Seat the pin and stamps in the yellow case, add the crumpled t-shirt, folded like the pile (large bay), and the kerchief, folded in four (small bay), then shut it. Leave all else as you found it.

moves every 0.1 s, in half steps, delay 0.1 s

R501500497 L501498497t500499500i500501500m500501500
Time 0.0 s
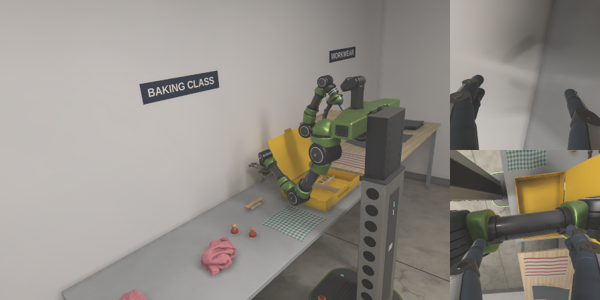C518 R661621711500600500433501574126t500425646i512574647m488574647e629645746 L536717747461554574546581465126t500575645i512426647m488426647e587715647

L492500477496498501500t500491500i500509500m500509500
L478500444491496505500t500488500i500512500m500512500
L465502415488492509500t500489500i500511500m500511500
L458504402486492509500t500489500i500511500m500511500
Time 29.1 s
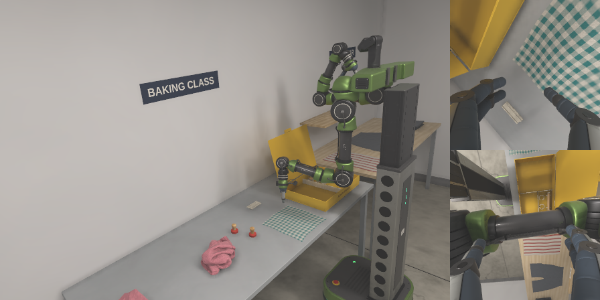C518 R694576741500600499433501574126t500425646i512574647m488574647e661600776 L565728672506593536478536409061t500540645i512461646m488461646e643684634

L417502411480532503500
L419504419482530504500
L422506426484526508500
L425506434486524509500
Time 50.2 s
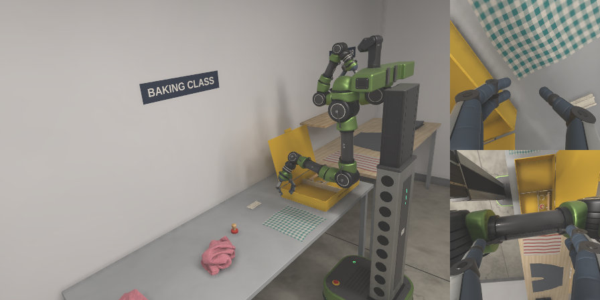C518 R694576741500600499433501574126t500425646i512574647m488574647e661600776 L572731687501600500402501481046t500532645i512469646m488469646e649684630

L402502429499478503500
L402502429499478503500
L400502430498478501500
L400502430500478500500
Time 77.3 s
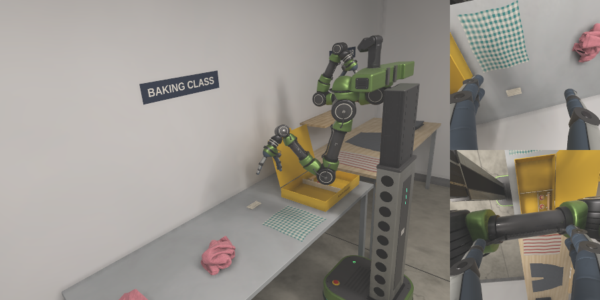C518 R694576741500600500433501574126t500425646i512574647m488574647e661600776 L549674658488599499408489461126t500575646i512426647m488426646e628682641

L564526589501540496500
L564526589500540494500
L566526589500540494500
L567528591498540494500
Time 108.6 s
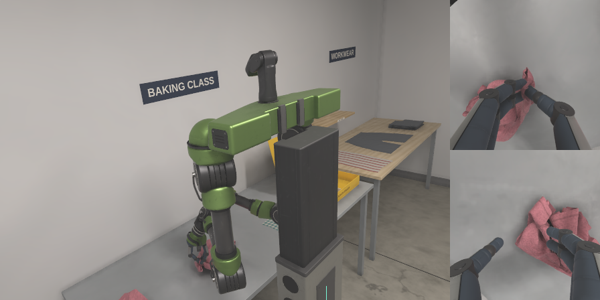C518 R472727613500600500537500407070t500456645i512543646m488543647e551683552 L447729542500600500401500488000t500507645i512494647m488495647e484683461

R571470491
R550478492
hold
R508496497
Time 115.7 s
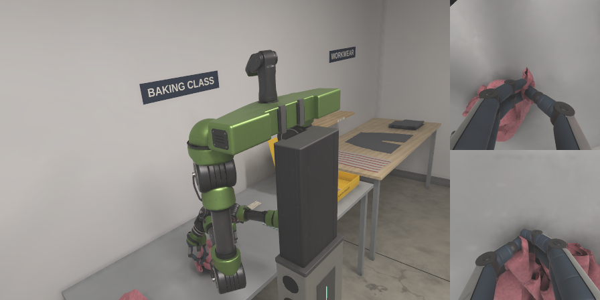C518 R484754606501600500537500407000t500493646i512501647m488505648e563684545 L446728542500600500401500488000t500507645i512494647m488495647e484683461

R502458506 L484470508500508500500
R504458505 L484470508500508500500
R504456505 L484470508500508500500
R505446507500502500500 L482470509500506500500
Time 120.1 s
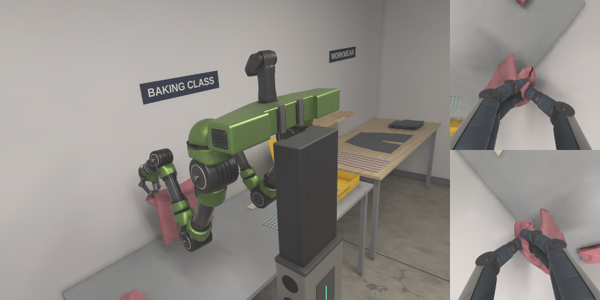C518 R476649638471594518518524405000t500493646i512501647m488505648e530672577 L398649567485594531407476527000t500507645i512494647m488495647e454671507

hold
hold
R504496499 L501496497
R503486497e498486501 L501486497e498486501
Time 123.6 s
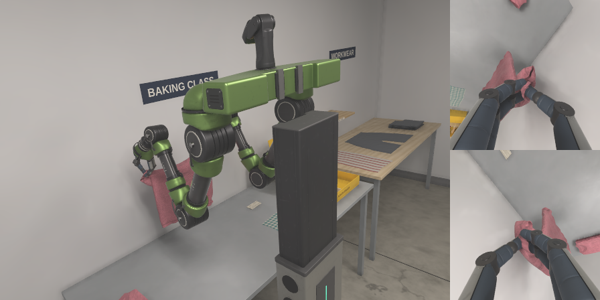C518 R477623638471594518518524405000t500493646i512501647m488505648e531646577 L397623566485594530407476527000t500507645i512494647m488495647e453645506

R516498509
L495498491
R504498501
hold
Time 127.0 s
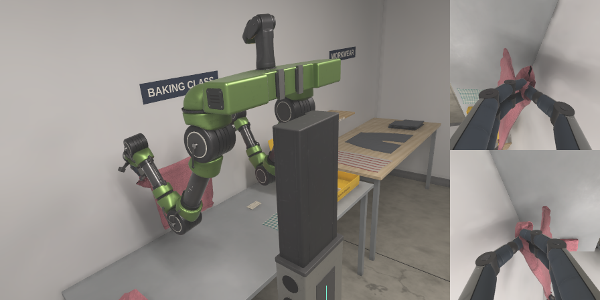C518 R474630647460592501547522415000t500493645i512501647m488505648e538646583 L389630571503591540420478555000t500507645i512494647m488495647e447646500

R457558552503516497500 L458556554499486503500t500485493i500513494m500513494
R457556552504514499500 L459556551499486503500t500483491i500514493m500515493
R459556551504514499500 L459556551499486503500t500481489i500516492m500517491
R457556552504514499500 L459556551498486505500t500478488i500518491m500518490
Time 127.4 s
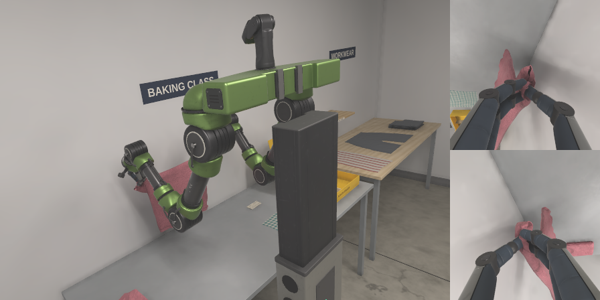C518 R467639656462592505541522411000t500493646i512501647m488505648e536646583 L382639580499592539416478550000t500507645i512494647m488495647e448645502

R458556554503516497500 L458556554498484505500t500477486i500519490m500519489
R458556554501516497500 L458556554497484503500t500477487
R457556552501514497500 L458556554499486503500
R464558543501512497500 L464558543498488501500
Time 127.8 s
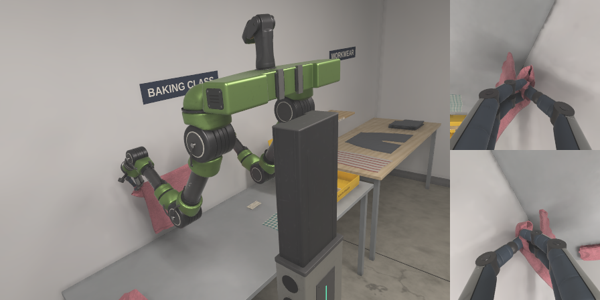C518 R458651667465593510532522408000t500493646i512501647m488505648e531643585 L373651591494593537412478542000t500506645i512495647m488495647e446642507

R476560528499508498500 L476560528
R485562516 L485562516497496499500
R490562512497502499500 L489562510497498497500
R491562512497502497500 L489562510497498497500t500478487m500519490
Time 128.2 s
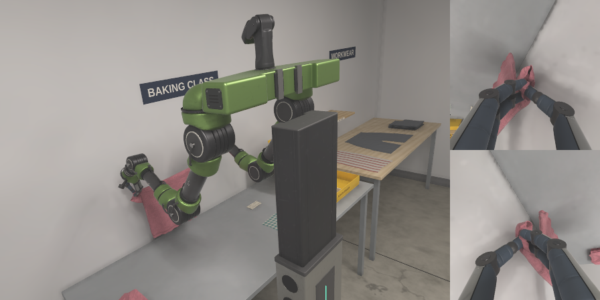C518 R454662671466594510529521407000t500493646i512501647m488505648e530642586 L369662595494594535410479539000t500506645i512495647m488495647e445641509

R491564512495502498500 L489564510499496496500t500479488i500518491m500518490
R502562499495502498500 L502564499497498497500t500477487i500519490m500519490
R517560481497502497500 L518560481497498497500
R532556465496502495500 L532556465495500498500t500478487i500518490
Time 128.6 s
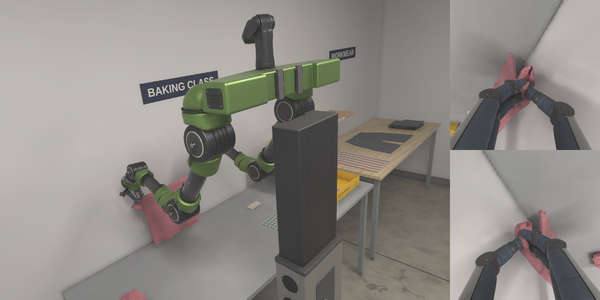C518 R454674672468595508529517406000t500493646i512501647m488505648e530642585 L369674596495594533409482538000t500506645i512495647m488495647e446642508

R539554456 L539554454495500498500t500484492i500514494m500514493
R542554453496500495500 L541554453495500498500t500489495i500509496m500510495
R541556453496500495500 L541556453494498496500
R539556456496500495500 L537556457494498496500
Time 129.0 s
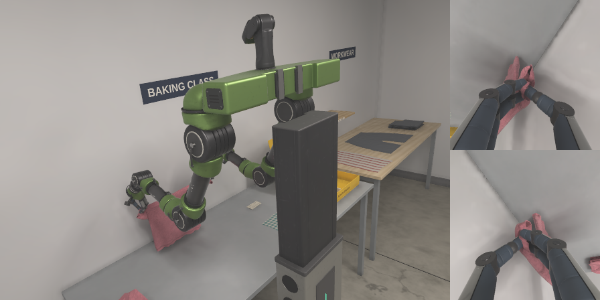C518 R461684664471596506529514405000t500493646i512501647m488505648e536648578 L376683588497595530409485538000t500507645i512494647m488495647e452647502

R538558459496502495500 L537558457494500496500
R538558459496502495500 L538558459495500498500
R538556459496500495500 L537556457495500498500
R530542466 L530542466
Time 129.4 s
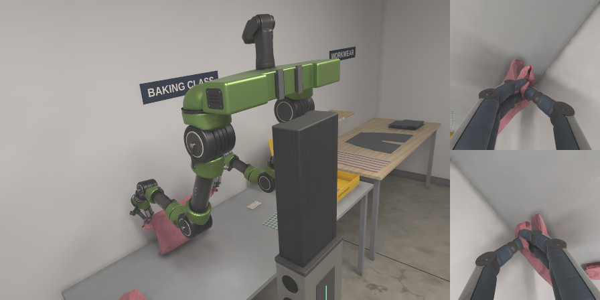C518 R467694657474596504529511405000t500493646i512501647m488505648e541651572 L382694581499596527409488539000t500507645i512494647m488495647e458651496

R518522479499500496500 L518522479497500499500
hold
hold
hold
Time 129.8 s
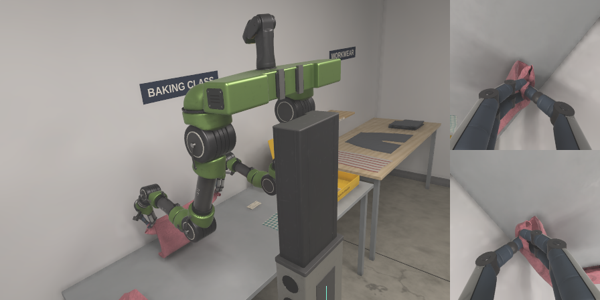C518 R469697655475597503529510405000t500493646i512501647m488505648e543652570 L384697578499597526408489539000t500507645i512494647m488495647e460652494

R502498499
hold
hold
R506496498 L502496495
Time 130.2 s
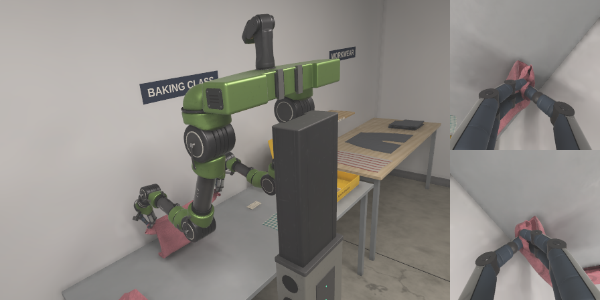C518 R469697655476597503529510405000t500493646i512501647m488505648e543652570 L384697579500597526408489539000t500507645i512494647m488495647e460652494

hold
hold
hold
hold
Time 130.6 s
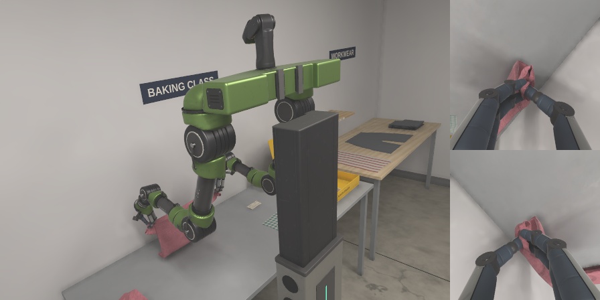C518 R470697655476597503529510405000t500493646i512501647m488505648e543652569 L384697578500597526408489539000t500507645i512494647m488495647e460652494

R514518484 L514518484497500499500
R527538469497500497500 L527538469497500497500
R537552457 L537552457495498498500
R539554456496502495500 L539554456495498498500
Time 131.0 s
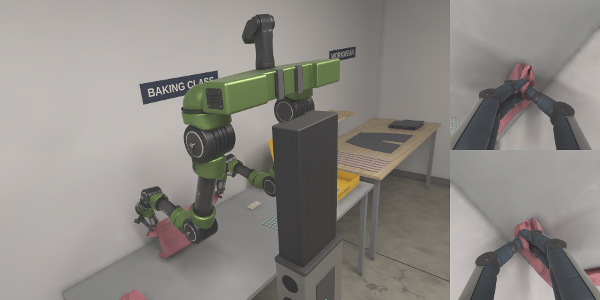C518 R472701652477597502529509405000t500493646i512501647m488505648e545653568 L387701576501597524408491539000t500507645i512494647m488495647e461653492

R539556456496502495500 L539556456495500498500
R540558458496500495500 L539558456494500496500
R539558456496500495500 L537558457494500496500
R539558456496500495500 L537558457494500496500
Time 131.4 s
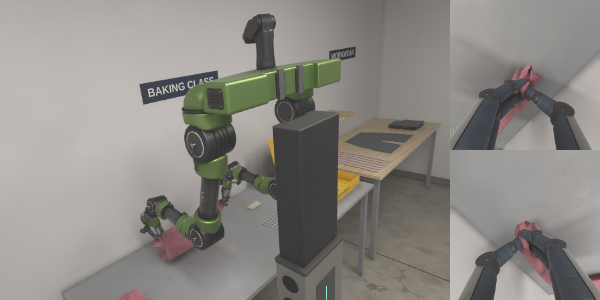C518 R480712643480598500529506404000t500493646i512501647m488505648e551656560 L395712567503598521408494539000t500507645i512494647m488495647e468655485

R537556457496500495500 L539558456495500498500
R539556456496500495500 L539556456495498498500
R538552459496502495500 L537552457495498498500
R536548459498502494500 L536548459493498498500
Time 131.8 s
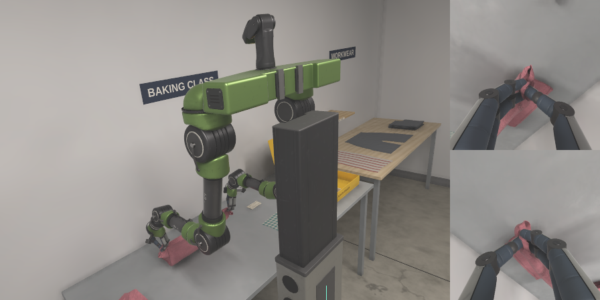C518 R487722636483598497529503404000t500493646i512500647m488505648e556657554 L401722560504598517408497538000t500507645i512494647m488495647e473657480

R536548459498502494500 L534546460493498498500
R534546460498502494500 L536546459493498498500
R537546461495504493500 L534546460495498498500
R535546462 L536546459495498498500
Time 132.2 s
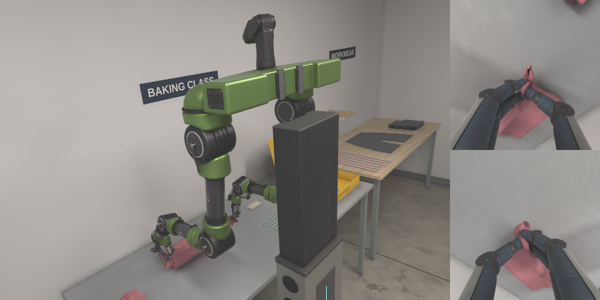C518 R493731629486599496527500404000t500493646i512500647m488505648e559658549 L407731553505599514407500537000t500507645i512494647m488495647e477657475

R537546461498502494500 L534546460495498498500
R536546459498502494500 L537546461493498498500
R536546459498502494500 L537546461
R534546460498502494500 L536546459493498498500
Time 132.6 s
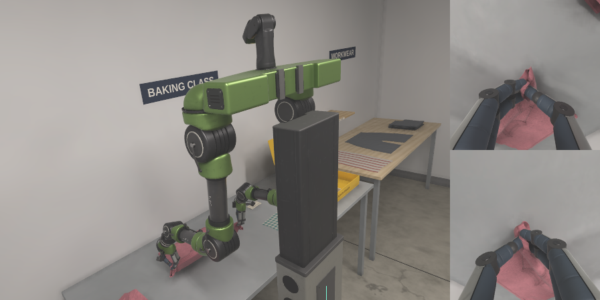C518 R499739622489599495526498404000t500493646i512500647m488505648e563658545 L414739546506599510407502536000t500507645i512494647m488495647e481658472

R537546461498502494500 L534546460
R535544462498502494500 L534544460493498498500
R532538465 L532538465496498499500
R527528469499502498500 L525528470
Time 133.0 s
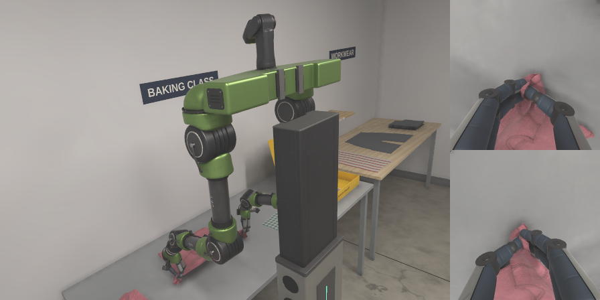C518 R505747616493600494525496403000t500493646i512500647m488505648e566658542 L419747540507599507406504535000t500507645i512494647m488495647e483658468

R524520472 L524522472
R525518474 L522520473
R523518475 L523518475
R522518477 L523518475
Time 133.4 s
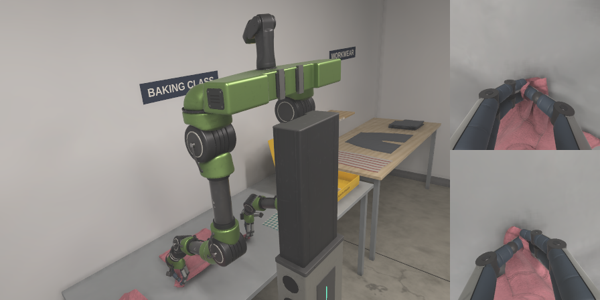C518 R509751611493600494524496403000t500493646i512500647m488505648e568657539 L423751535507600507406504535000t500507645i512494647m488495647e486657465

R517512481 L517512483
R509506490
hold
hold
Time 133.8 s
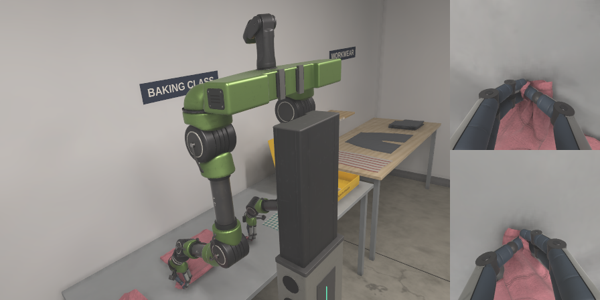C518 R511753609493600494525496403000t500493646i512500647m488505648e569657538 L426753533507600507406504535000t500507645i512494647m488495647e487657464

hold
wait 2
R500498500
L499500498
hold
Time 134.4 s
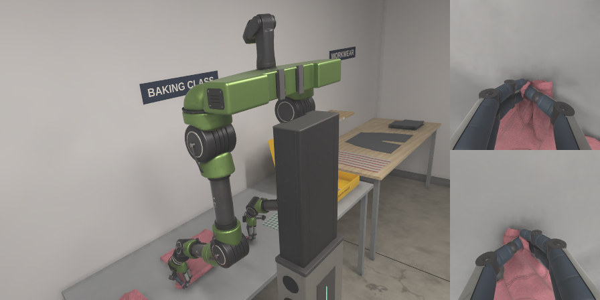C518 R511753609493600494524496403000t500493646i512500647m488505648e569657538 L425753533507600507406504535000t500507645i512494647m488495647e487657464

R500500500
hold
hold
hold
Rt500520488i500486491m500482490 Lt500492496i500507496m500507496
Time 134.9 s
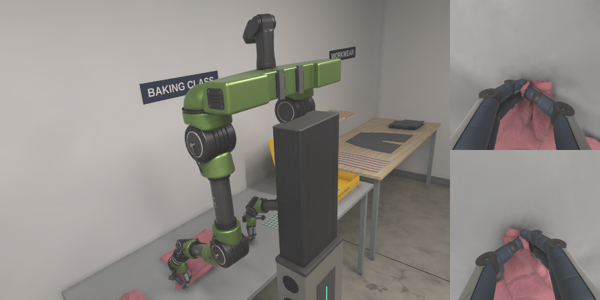C518 R511753609493600494524495403000t500493645i512500647m488505648e569657538 L425753533507600507406504535000t500507645i512494647m488495647e487657464

Rt500504496i500502498m500498496 Lt500504499i500495499m500495499
Rt500486499i500521500m500516498 Lt500518500i500483499m500483499
Rt500483500i500527501m500518499 Lt500522501i500481500m500482500
Rt500476501i500526500m500523500 Li500482500m500481500
Rt500486501i500514500m500514501 Lt500509500i500490500m500489500
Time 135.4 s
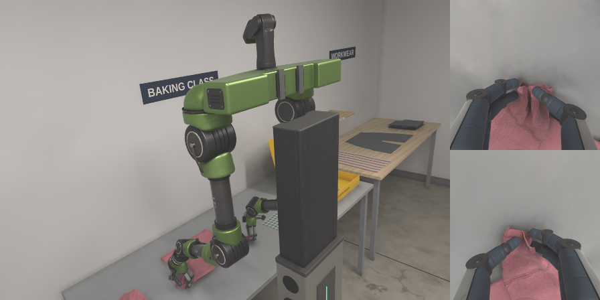C518 R511753610493600494524495403029t500477645i512523647m488522646e569657538 L425753533507600507406505535032t500526646i512477646m488478647e487657464

Rt500493501i500505500m500507501
Rt500499500m500501500
hold
Ri500499500
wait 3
R502484499t500491500i500509500m500509500 L499484498t500508500i500491500m500491500
R503468501t500483500i500517500m500518500 L499468498t500517500i500483500m500483500
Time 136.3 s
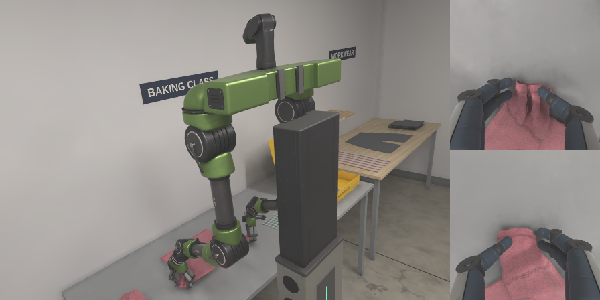C518 R511753610493600494524495403040t500471645i512528646m488528646e569657538 L425753533507600507406504535040t500529645i512472646m488472646e487657464

R503458501t500476500i500524500m500525500 L497458497t500524500i500476500m500476500
R503456503t500475500i500526500m500526500 L497456499t500527500i500474500m500474500
R503456501t500473500i500528500m500527500 L496456499t500526500i500473500m500473500
R499452504t500478500i500521500m500521500 L496452501t500521500i500481500m500480500
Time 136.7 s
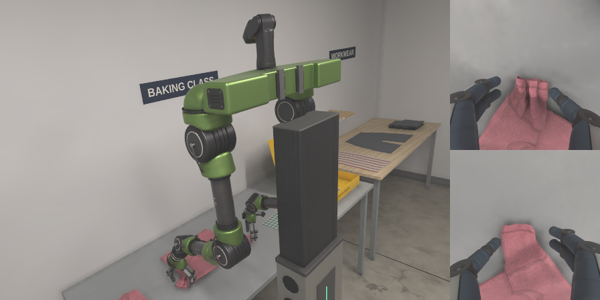C518 R511747610493600494524496403087t500447646i512551647m488552647e571657536 L425747533507600507406504535087t500553646i512449647m488449647e489657462

R492440507501498497500i500513499 L495440508498502501500i500489500m500489500
R484426508503496497500i500506499m500506499 L495426515497504503500t500506499i500493499m500493499
R477416508503494497500 L494414524497504503500i500496500
R476410509503494497500 L494410525497506503500
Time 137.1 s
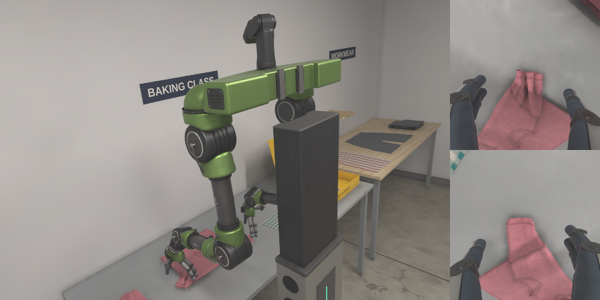C518 R509735612494600495526496403126t500425646i512573647m488573647e572657535 L423735535506600505407504536126t500574646i512428647m488428647e490657461

R476410509502494495500 L492410526497506503500m500499500
R474410510504494494500 L492410526496506506500
R474410510504494494500 L492410526496506506500
R474410510505494496500 L494410525496506506500
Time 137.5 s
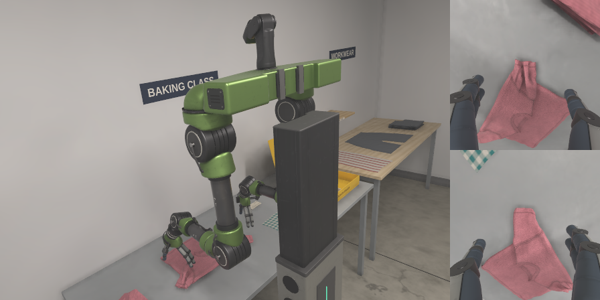C518 R505721613497600496529497404126t500425646i512574646m488574646e571657536 L422721539504600504408502539126t500575645i512426647m488426646e488657462

R476410509503494497500 L492410526495506504500
R476410509503494497500 L494410525495506504500
R476410509502494495500 L494410525497504503500
R476410509504494494500 L492410526497504503500
